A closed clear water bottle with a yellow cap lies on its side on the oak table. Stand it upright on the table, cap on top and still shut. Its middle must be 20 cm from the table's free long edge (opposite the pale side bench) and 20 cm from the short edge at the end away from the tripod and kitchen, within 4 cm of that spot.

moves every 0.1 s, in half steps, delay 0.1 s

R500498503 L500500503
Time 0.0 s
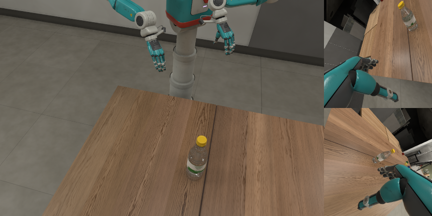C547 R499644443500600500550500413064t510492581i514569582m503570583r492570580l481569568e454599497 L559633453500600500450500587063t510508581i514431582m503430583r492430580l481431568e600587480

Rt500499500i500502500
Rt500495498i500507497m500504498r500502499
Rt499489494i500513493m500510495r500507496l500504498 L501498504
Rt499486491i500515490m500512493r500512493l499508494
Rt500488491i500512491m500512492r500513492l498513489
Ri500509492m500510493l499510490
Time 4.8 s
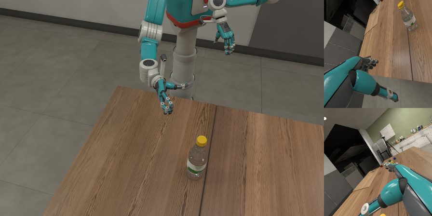C547 R515618371591500458458490410064t510475570i514588571m502588571r492588568l479583554e491620455 L559633453500600500450500587063t510508581i514431582m503430583r492430580l481431568e600587480

hold
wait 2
R501500504 L500502503
R501508504e510510496 L500510503e503528506
R501518504i501501498e513522496 L500520503e506550511
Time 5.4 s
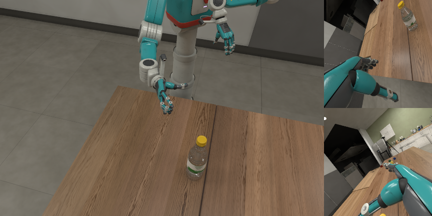C547 R515619371590500457458490410064t510475570i513587572m502588571r492588568l479583554e491620455 L559633453500600500450500587063t510508581i514431582m503430583r492430580l481431568e600587480

R501528504i501501498e510532496 L501528504e504560510
R501536504i500501498e509538494 L503536503e504564510
R500544503i500502497e511542494 L500546503e501570510
R500550503i500502497e514542495 L500554503e500574511
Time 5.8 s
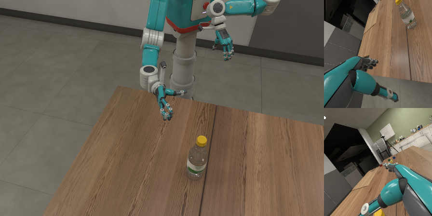C547 R515626371590500457458490410064t510475570i514587572m502588571r492588568l479583554e493627455 L559641453500600500450500587063t510508581i514431582m503430583r492430580l481431568e600599482

R501546504i500502497e510542496 L501548504e500566508
R501542504e507542496 L501542504e501560507
R501540504e506542494 L500542503e500558506
R501540504e504542496 L500542503e500558506
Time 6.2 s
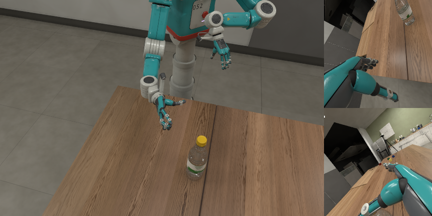C547 R515637371591500458458490410064t510475570i514587572m502588571r492588568l479583554e495636455 L559651453500600500450500587063t510508581i514431582m503430583r492430580l481431568e600614484

R501538504e504542496 L500538503e500554503
R500538503e504542496 L500540503e500554503
R500540503e504542496 L500544503e500556506
R501540504e504542496 L500542503e500556506
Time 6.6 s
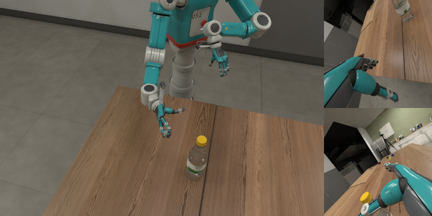C547 R515646371590500457458490410064t510475570i514588571m502588571r492588568l479583554e495646455 L559660453500600500450500587063t510508581i514431582m503430583r492430580l481431568e600626485

R501538504i500501498e503542497 L503538503e500552503
R501540504i500501498e503542497 L501540504e500554503
R501538504i500501498e503542497 L500540503e499554504
R501538504e504542496 L500540503e499554504
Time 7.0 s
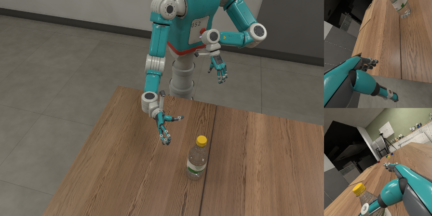C547 R515655371590501457458490410064t510475570i513587572m502588571r492588568l479583554e495655455 L559669453500600500450500587063t510508581i514431582m503430583r492430580l481431568e599638486

R500540503i501502497e504542496 L500542503e499554504
R500538503i501502497e504542496 L500538503e497554503
R501538504i500502497e504542496 L500540503e499554504
R501538504e504542496 L500540503e497554506
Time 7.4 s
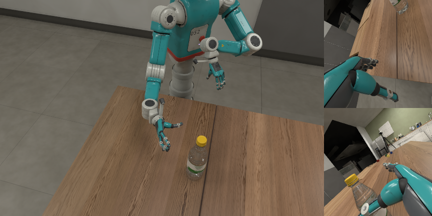C547 R515664371590500457458490410064t510475570i514587572m502588571r492588568l479583554e496665455 L559678453500600500450500587063t510508581i514431582m503430583r492430580l481431568e599650487

R500536503e501542496 L501538501e497552503
R500538503e501542496 L500540503e501546499
R501538504i501502498e504542496 L500542503e504538493
R501538504e506542497 L500540503e506532492
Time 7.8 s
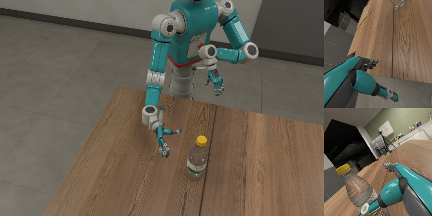C547 R515673371590500457458490410064t510475570i513587572m502588571r492588568l479583554e496674455 L559687453500600500450500587063t510508581i514431582m503430583r492430580l481431568e598661487

R500534503e503542497 L501536504e506530489
R500528503e499542496 L500530503e506530486
R500520503e497536497 L500522503e504526487
R500510503e501522496 L500512503e503514492
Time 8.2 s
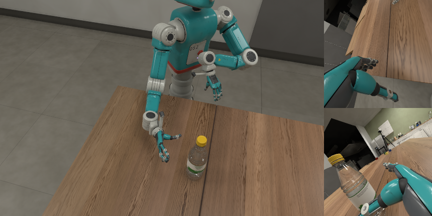C547 R515680371590500457458490410064t510475570i514587572m502588571r492588568l479583554e496683455 L559694453500600500450500587063t510508581i514431582m503430583r492430580l481431568e599668485

hold
hold
R501498504i500501498
Ri500501498 L501500501
Ri500501498
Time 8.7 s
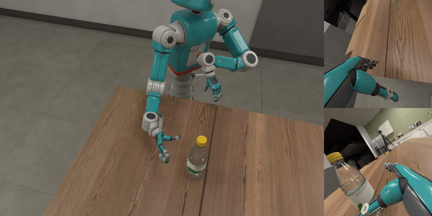C547 R515681371590500457458490410064t510475570i514587572m502588571r492588568l479583554e496686455 L559695453500600500450500587063t510508581i514431582m503430583r492430580l481431568e599670483

Ri500502498
Ri500502497
R507500502t500503503i500493504m500495504r500495504l502496505
R526502492t500504504i500493504
R543504481i500495502m500495504r500495504l501496505
R555508477499500499500t500503502i500500499m500496503r500496503
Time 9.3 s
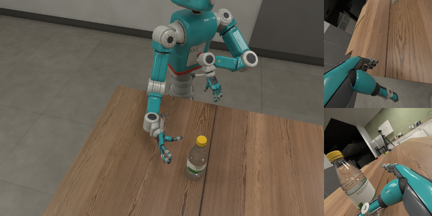C547 R518681370590500457458490410064t510477572i514581577m502584574r492585571l480580558e498686454 L559695453500600500450500587063t510508581i514431582m503430583r492430580l481431568e599670483

R560508475i500502498
R554506478t500502502i500502498
R544504482i500502498
R533502488i500502498
